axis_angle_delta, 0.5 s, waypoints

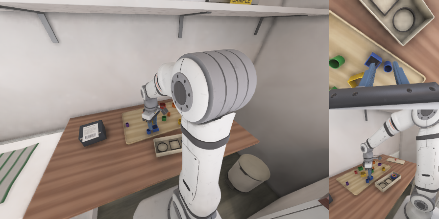R 455 32 82, 0 0 -100, -68 74 0, 39. Base. Camera 5 121 560, 74 -27 -62, -34 -94 0

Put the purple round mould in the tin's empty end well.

position: 12.0 15.0 -2.8; rotation: 0.00 0.00 -1.00 9.5; gripper: 3.3
